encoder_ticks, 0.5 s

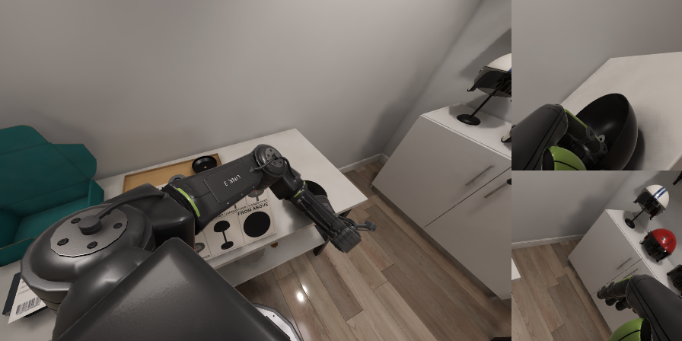R joints 75 44 -46 102 -123 99 -139, 545 -238 386, 0 0 -100, 100 0 0, 96, tips 15 -12 123, 21 106 124, 4 106 125, -13 107 122, -28 104 102. L joints 73 3 -121 77 34 -97 137, 530 90 50, 26 26 -93, -67 -65 -37, 0, tips 15 -35 124, 24 -49 125, 3 -46 124, -11 -43 56, -22 -41 51. Torso joints 465. Base. Head 37 46. Camera 89 46 674, 55 42 -73, 60 -80 0
2906,2549,1527,3207,645,3175,466,96,15,-12,123,21,106,124,4,106,125,-13,107,122,-28,104,102,2879,2086,676,2920,2434,943,3608,0,15,-35,124,24,-49,125,3,-46,124,-11,-43,56,-22,-41,51,465,0,0,2048,2468,2576

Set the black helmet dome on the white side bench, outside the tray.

2906,2549,1527,3207,645,3175,466,96,15,-12,123,21,106,124,4,106,125,-13,107,122,-28,104,102,2879,2086,676,2919,2434,943,3607,8,15,-30,124,24,-55,125,1,-52,124,-11,-43,56,-22,-41,51,465,0,0,2048,2468,2576
